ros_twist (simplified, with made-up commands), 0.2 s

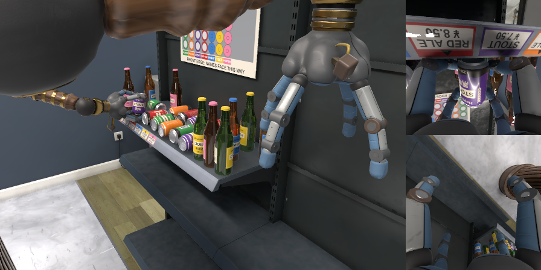R 504 -645 299, 0 0 -100, 0 100 0, 195, tips 0 -110 179, 109 0 179, 0 109 179, -109 0 179. L 650 456 61, 96 21 -19, -28 67 -69, 90, tips 0 55 179, 56 -2 179, 3 -55 178, -54 2 178. Base. Camera 81 -921 502, 53 76 -38, 82 -57 1

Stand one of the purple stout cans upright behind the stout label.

right_twist: {linear: {x: 0.000, y: 0.000, z: 0.000}, angular: {x: 0.00, y: 0.00, z: 0.00}}
right_gripper: {position: 0.195}
right_thumb: {thumb_x: 0.000, thumb_y: 0.000, thumb_z: 0.000}
right_index: {index_x: 0.000, index_y: 0.000, index_z: 0.000}
right_middle: {middle_x: 0.000, middle_y: 0.000, middle_z: 0.000}
right_ring: {ring_x: 0.000, ring_y: 0.000, ring_z: 0.000}
left_twist: {linear: {x: 0.002, y: 0.001, z: -0.005}, angular: {x: -0.04, y: 0.01, z: 0.00}}
left_gripper: {position: 0.089}
left_thumb: {thumb_x: 0.000, thumb_y: 0.041, thumb_z: 0.010}
left_index: {index_x: 0.055, index_y: -0.021, index_z: 0.015}
left_middle: {middle_x: 0.040, middle_y: -0.050, middle_z: 0.010}
left_ring: {ring_x: -0.050, ring_y: 0.022, ring_z: 0.010}
cmd_vel: {linear: {x: 0.000, y: 0.000}, angular: {z: 0.00}}
